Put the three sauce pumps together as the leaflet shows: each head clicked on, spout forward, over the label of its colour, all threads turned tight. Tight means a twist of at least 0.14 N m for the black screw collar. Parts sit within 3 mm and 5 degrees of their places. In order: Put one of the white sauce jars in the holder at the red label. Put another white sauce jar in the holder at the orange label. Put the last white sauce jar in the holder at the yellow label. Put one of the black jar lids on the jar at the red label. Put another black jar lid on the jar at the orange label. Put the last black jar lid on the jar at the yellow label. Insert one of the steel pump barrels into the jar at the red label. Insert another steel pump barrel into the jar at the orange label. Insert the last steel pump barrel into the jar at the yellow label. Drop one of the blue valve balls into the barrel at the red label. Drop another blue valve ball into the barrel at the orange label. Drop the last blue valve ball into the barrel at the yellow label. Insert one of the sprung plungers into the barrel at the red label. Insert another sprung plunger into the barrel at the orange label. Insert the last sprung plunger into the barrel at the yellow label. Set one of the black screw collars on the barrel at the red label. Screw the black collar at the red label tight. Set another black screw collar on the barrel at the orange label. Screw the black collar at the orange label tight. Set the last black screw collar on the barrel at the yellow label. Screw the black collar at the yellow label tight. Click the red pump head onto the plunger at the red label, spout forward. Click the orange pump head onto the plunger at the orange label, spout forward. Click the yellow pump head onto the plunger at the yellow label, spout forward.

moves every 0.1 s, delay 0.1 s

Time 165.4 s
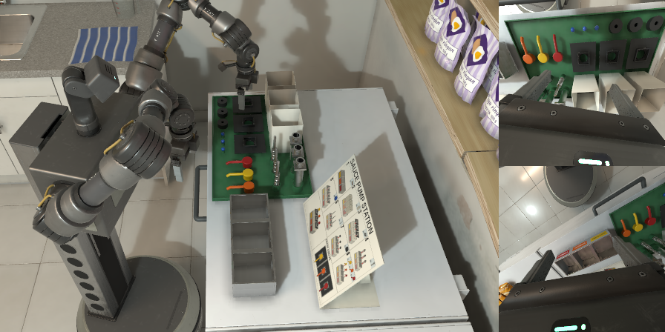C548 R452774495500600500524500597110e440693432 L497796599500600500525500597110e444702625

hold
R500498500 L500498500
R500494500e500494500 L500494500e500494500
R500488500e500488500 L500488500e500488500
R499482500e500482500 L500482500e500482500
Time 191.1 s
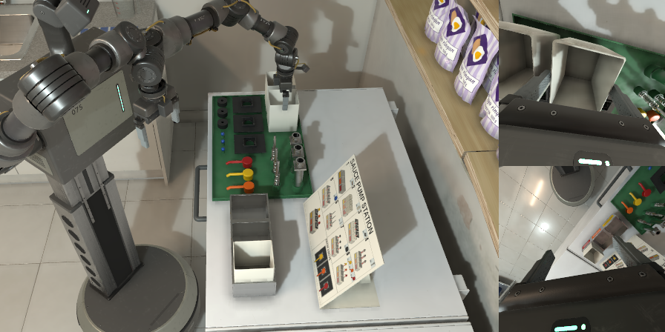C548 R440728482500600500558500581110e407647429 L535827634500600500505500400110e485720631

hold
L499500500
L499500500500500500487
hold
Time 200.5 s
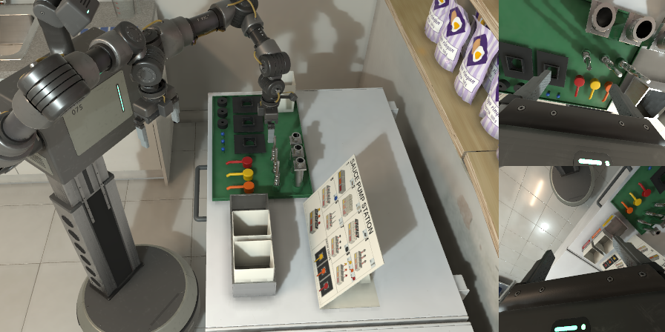C548 R440728483500600500558500581110e407647429 L519816580500600500505500400110e491717625

L509502556
L509502555
L509501556
L509501556
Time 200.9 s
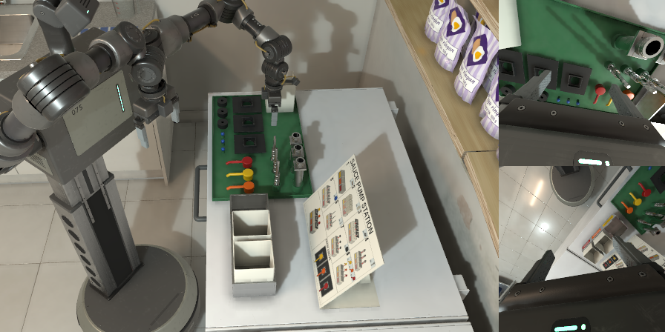C548 R440728482500600500558500581110e407647429 L523817603500600500505500400110e480719635

L509501556
L510502556
L509502556
L509502556
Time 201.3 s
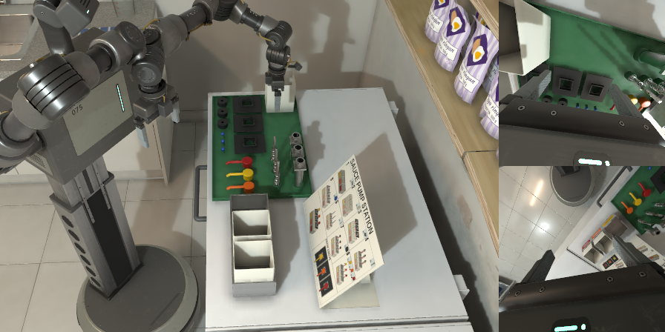C548 R440728482500600500558500581110e407647429 L527817627500600499505499400110e475719639

L510501556
L510501556
L509502555
L508501546
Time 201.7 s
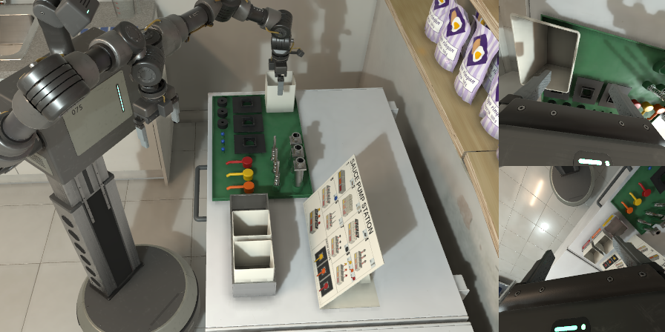C548 R440728482500600500558500581110e407647429 L531818650500600499505499400110e479719636

L506501534
L503500518
L501500506
hold
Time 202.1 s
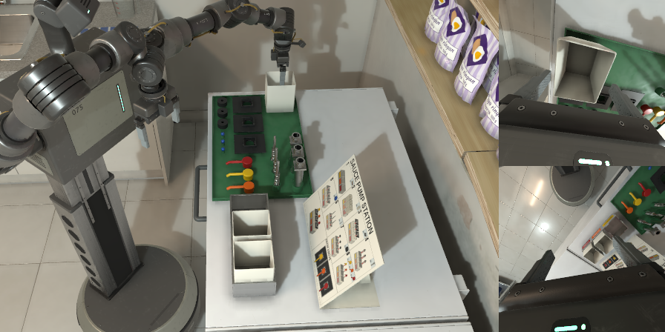C548 R440728482500600500558500581110e407647429 L534818665500600500504500400110e486723630

hold
L499503499
L500507499
L500509500
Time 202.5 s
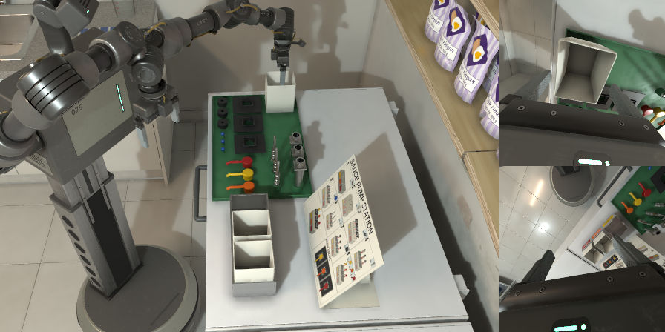C548 R440728482500600500558500581110e407647429 L534819665500600500505500400110e486723630

L500510500
L500512500
L500515499
L499514500
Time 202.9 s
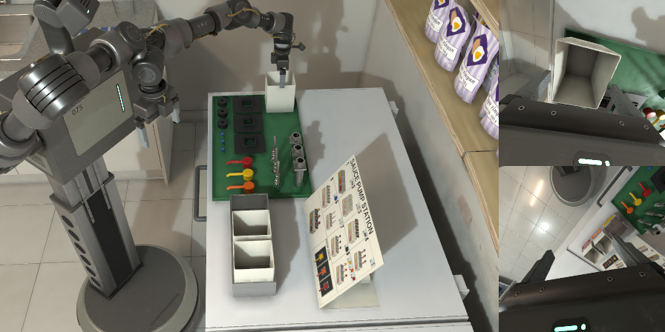C548 R440728482500600500558500581110e407647429 L534823665500600500505500400110e487725629

L500511500
hold
hold
hold
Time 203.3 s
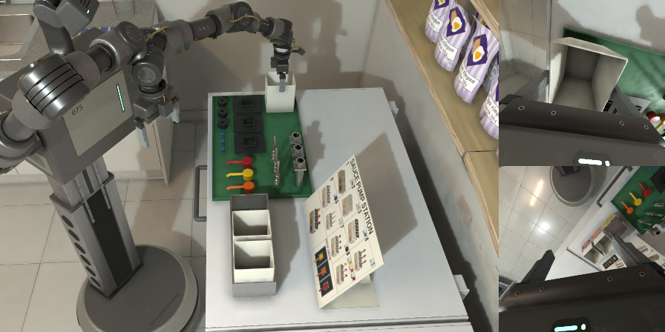C548 R440728482500600500558500581110e407647429 L534828665500600500505500400110e488728628

L499500499500500500487
hold
L500500500
hold
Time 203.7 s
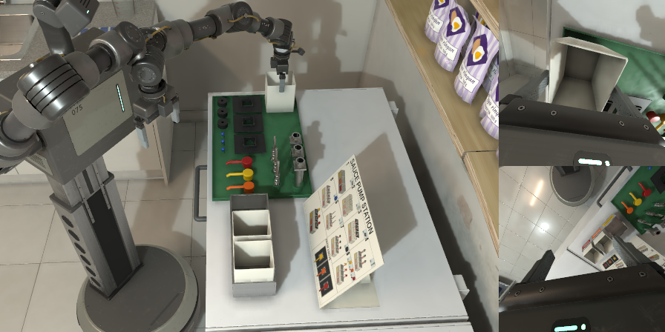C548 R440728482500600500558500581110e407647429 L534828665500600500505500400110e488727628

hold
hold
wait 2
L499486498
L497474493
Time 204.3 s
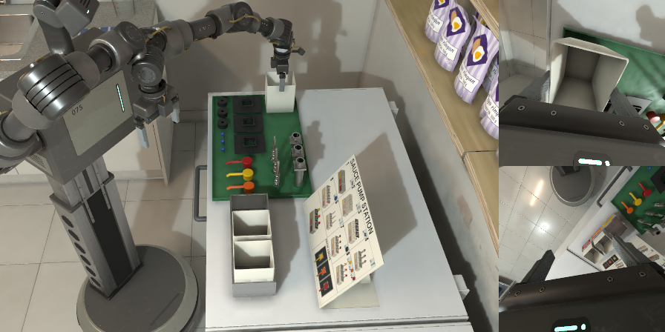C548 R440728482500600500558500581110e407647429 L534828665500600500505500400102e488728628

L488471478
L478475461
L474481450
L473487447
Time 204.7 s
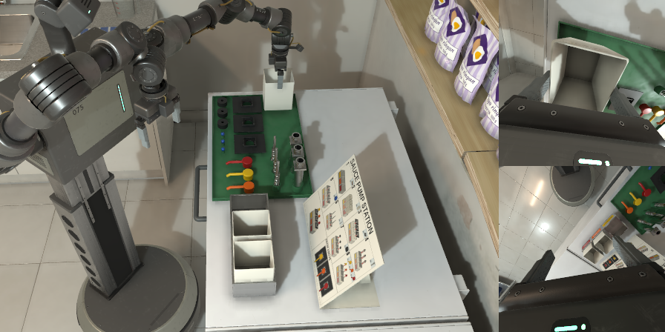C548 R441728482500600500558500581110e407647429 L530818657500600501505501400102e478719637

L473491445
L474493445
L474494444
L473494445
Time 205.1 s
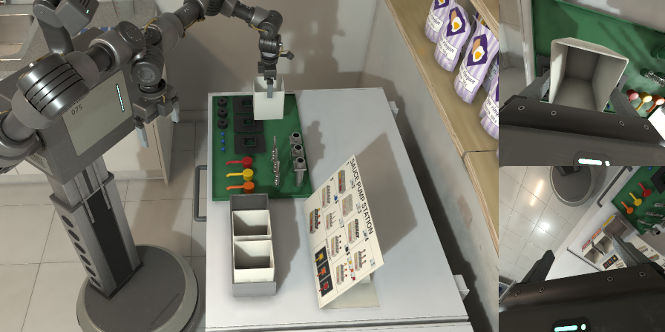C548 R440728483500600500558500581110e407647429 L519814635500600501505501400102e465717645

L473494445
L473494445
L475494443
L478494442
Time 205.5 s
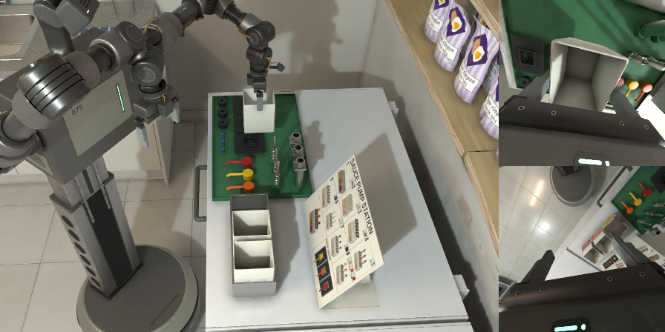C548 R440728482500600500558500581110e407647429 L508812613501600501505501400102e464717645

L482495441
L485495441
L489494439
L493494439
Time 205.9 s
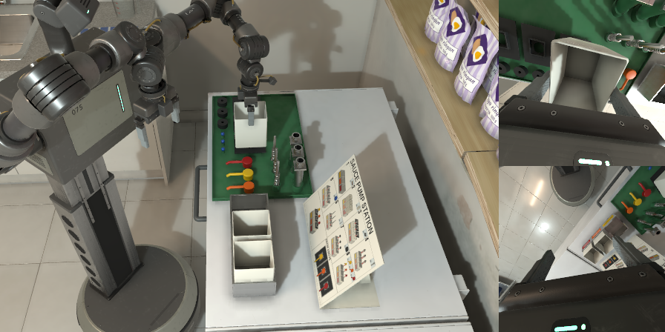C548 R440728483500600500558500581110e407647429 L500809589500600500505500400102e476717639

L496494439e550501455
L498493439
L500493439e545496445
Re500500501 L499494439e541489438
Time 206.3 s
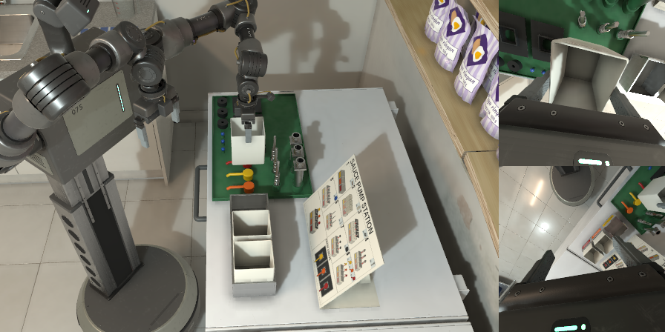C548 R440728483500600500558500581110e407647429 L498807565500600500505500400102e495718620

L500493440e536483435
L500493441e530485436
L499495441e523494436
L499497439e518492433
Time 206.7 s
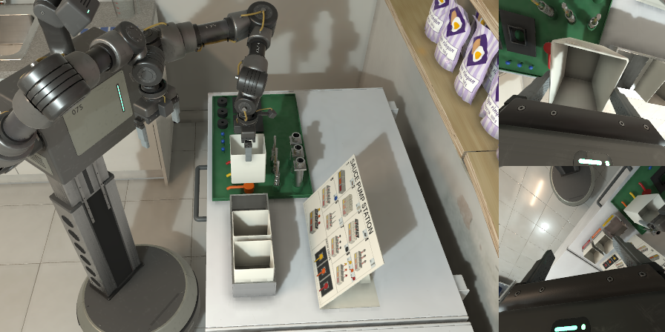C548 R440728482500600500558500581110e407647429 L498805540500600501505501400102e510713594

L499499440e513488434
L500498442e507488437
L500499450
L500499462
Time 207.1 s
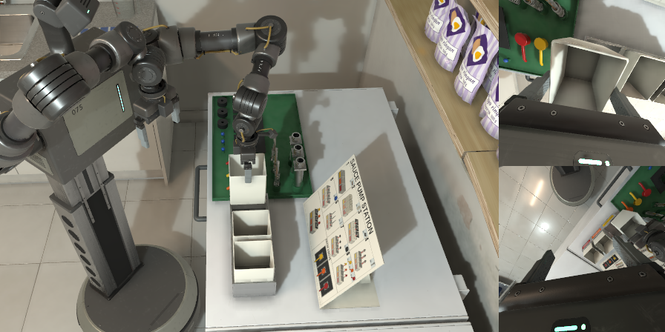C548 R440728482500600500558500581110e407647429 L498804515499600501505501400102e516709566

L499499480
hold
hold
hold
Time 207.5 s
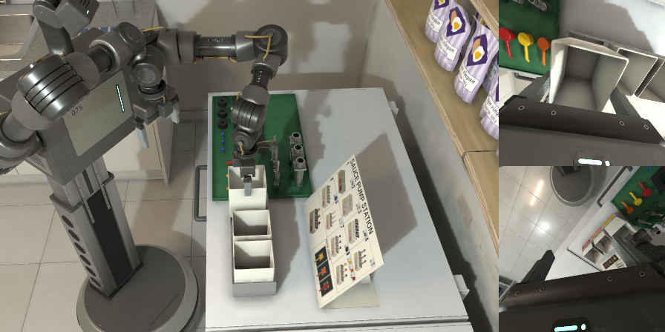C548 R440728482500600500558500581110e407647429 L498804504500600500505500400102e516709556

hold
hold
L500499502
L500499505
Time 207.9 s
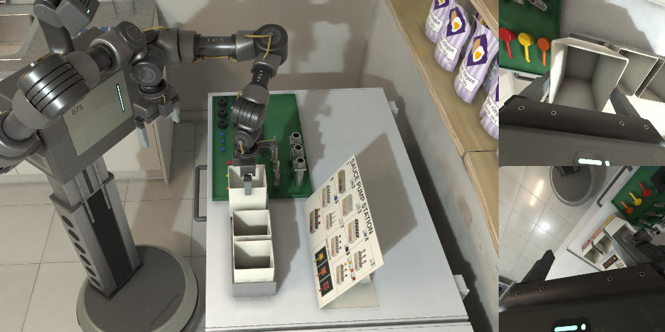C548 R440728482500600500558500581110e407647429 L498804505500600500505500400102e516709556

L500499505
hold
hold
hold
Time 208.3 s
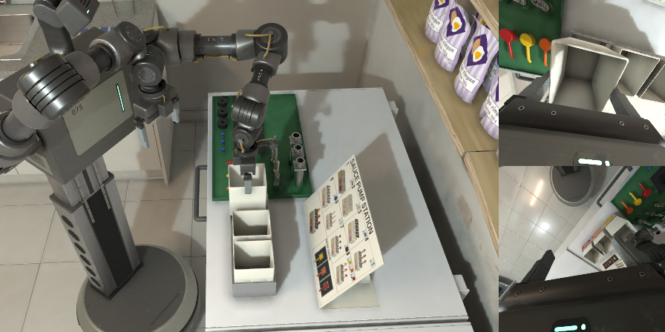C548 R440728483500600500558500581110e407647429 L498804506500600500505500400102e516709558

L499499499
hold
L501500500
L503502501
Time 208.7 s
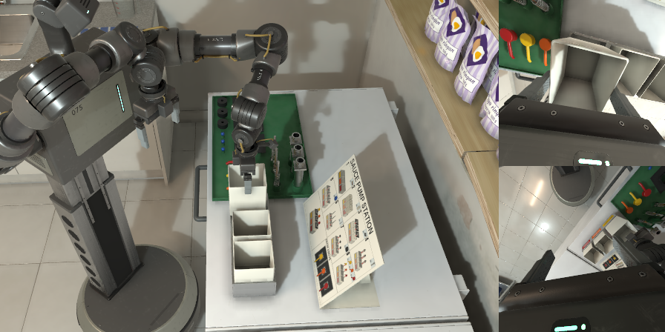C548 R440728482500600500558500581110e407647429 L498804506500600500505500400102e516709558

L505505501
L504506500
L503509500
L501512500
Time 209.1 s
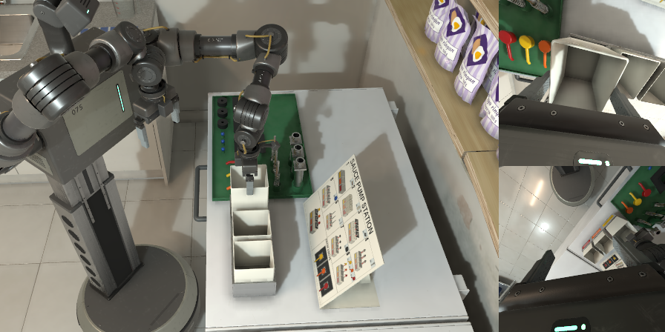C548 R440728482500600500558500581110e407647429 L499806506500600500505500400102e516710558

L500521500
L499537501
L499548505
L504501501499500500500
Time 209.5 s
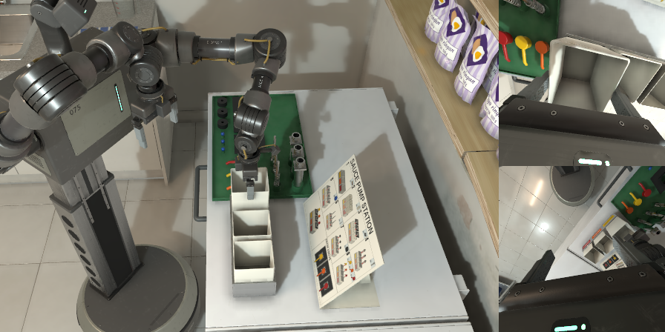C548 R439728482500600500558500581110e407647429 L499810504500600501505501400104e516713555

hold
L503501499498500500493
hold
hold
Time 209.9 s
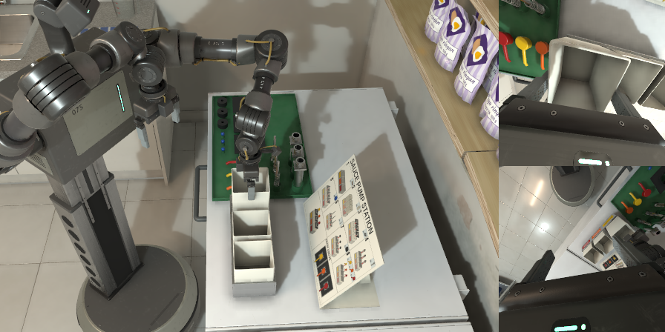C548 R440728483500600500558500581110e407647429 L500810505500600501505501400104e516713555

L501499499
L501495500
L499493501
L496492501499500500500
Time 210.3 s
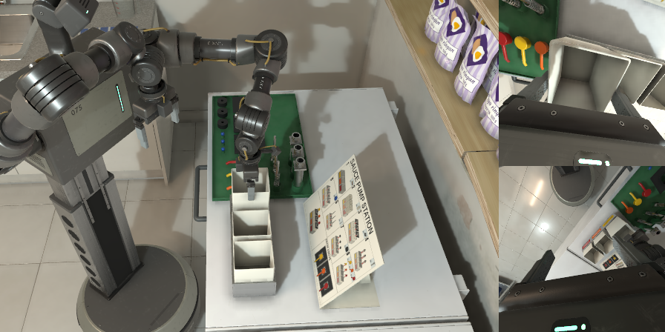C548 R440728482500600500558500581110e407647429 L500809504500600501505501400104e516713556

L493493500499500499500
L493494500
L496496500500500500500
L499498500
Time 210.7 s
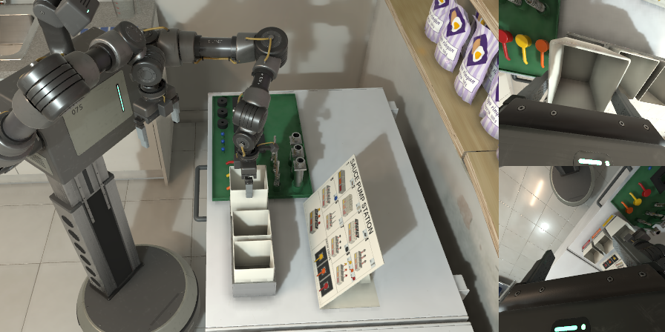C548 R440728482500600500558500581110e407647429 L498807505501600500505500400104e516712556

hold
L500500501
hold
L499499500498500500500
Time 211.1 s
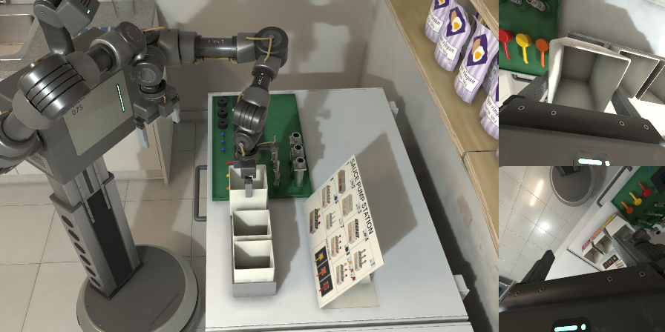C548 R440728482500600500558500581110e407647429 L498806505500600500505500400104e516711557

L499498499496500499500
L500498500496500499500
L500498500496500499504
hold
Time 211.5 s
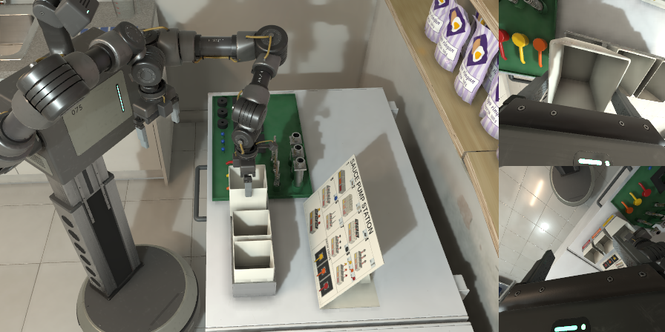C548 R440728482500600500558500581110e407647429 L498806505501600496505495400104e516712559

L500499500
hold
hold
hold
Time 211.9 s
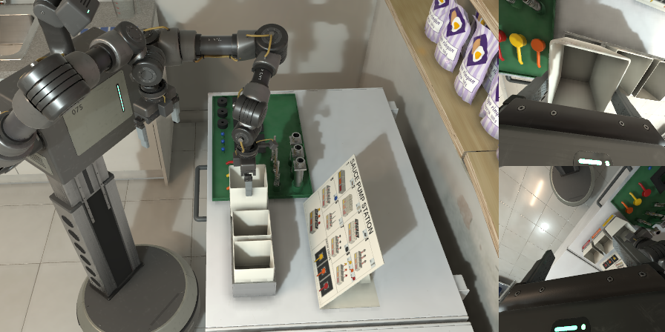C548 R440728482500600500558500581110e407647429 L498806505501600493505493400104e516712561

hold
hold
L500500500
L502501500
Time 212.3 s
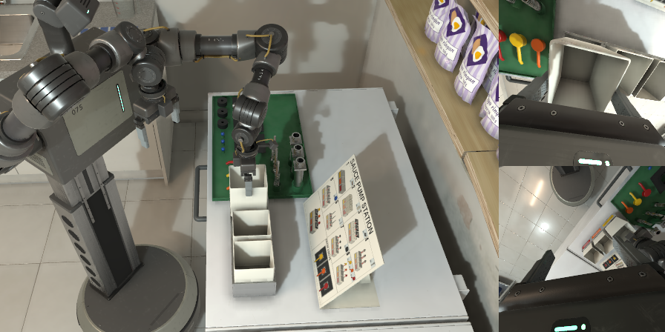C548 R440728482500600500558500581110e407647429 L498806505501600493505493400104e516712561

L503502500
L503503500
L502504500
L501505500
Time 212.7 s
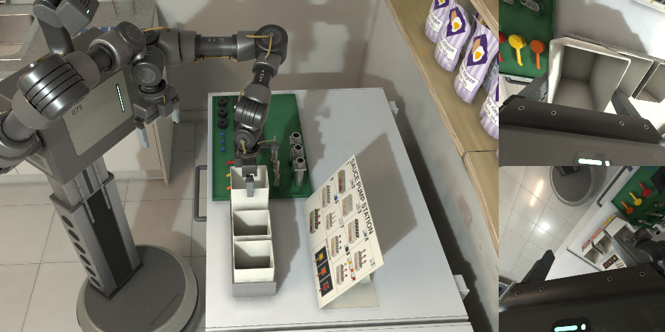C548 R440728482500600500558500581110e407647429 L500807505501600493505493400104e516713561

L500505500
L500505500
L500504500
hold
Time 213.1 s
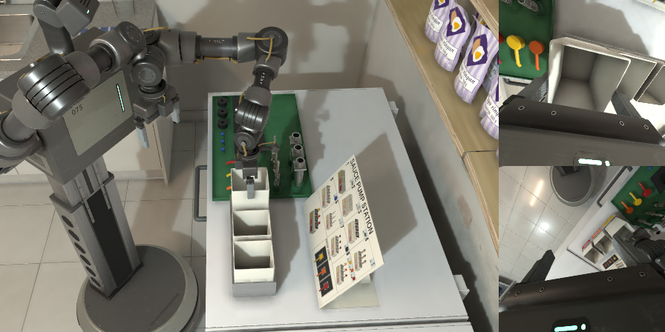C548 R440728482500600500558500581110e407647429 L500810505501600493505493400104e516714561

hold
hold
L499509500
L499519500
L499528500
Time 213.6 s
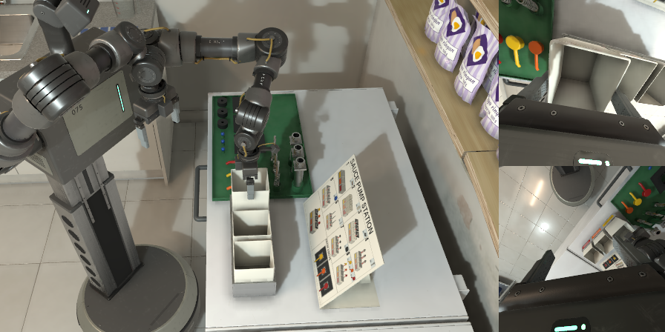C548 R440728482500600500558500581110e407647429 L500811505501600493505493400104e516716561

L500530500e499519496
L500528500e499516496
L500522500
L499515500
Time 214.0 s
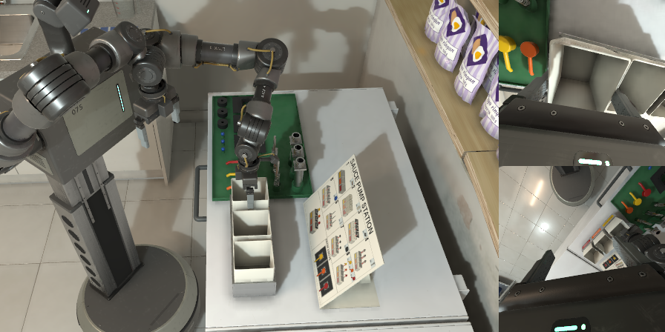C548 R440728482500600500558500581110e407647429 L500823505501600493505493400104e516724559

L500509500
L500504500
hold
hold
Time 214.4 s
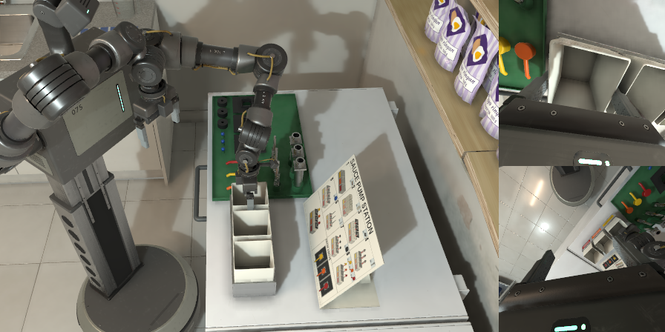C548 R440728482500600500558500581110e407647429 L500828505501600493505493400104e516727559

hold
hold
hold
L499498499
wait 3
L500500500500500500510
L500500500500500500506
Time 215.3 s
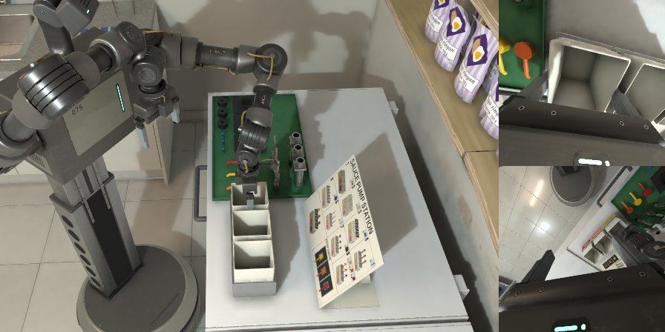C548 R440728482500600500558500581110e407647429 L500828504501600493505493400104e516727559

hold
hold
L499489501502500500500
L499471502505500501500
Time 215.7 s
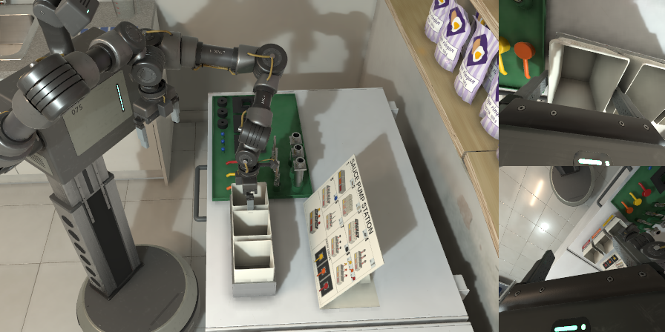C548 R440728482500600500558500581110e407647429 L500828505501600494505494400110e516727559

L500462505506500501500
L499468512
L499482526
L500495542e499492540
